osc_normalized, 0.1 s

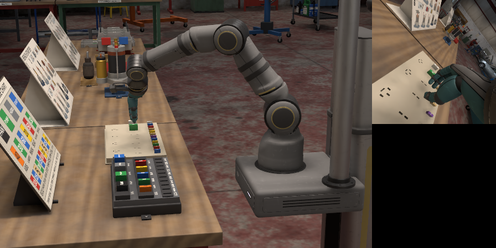R 475 -280 70, 0 1 -100, 0 -100 -1, 18, tips 13 24 104, 20 55 105, 6 54 105. Base. Camera 534 1672 628, -11 -95 -29, -99 12 -1

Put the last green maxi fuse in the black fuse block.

[0.002, -0.119, -0.031, 0.000, 0.000, 0.000, 0.55, 0.000, 0.000, 0.000, 0.000, 0.000, 0.000, 0.000, 0.000, 0.000, 0.000, 0.000, 0.000]
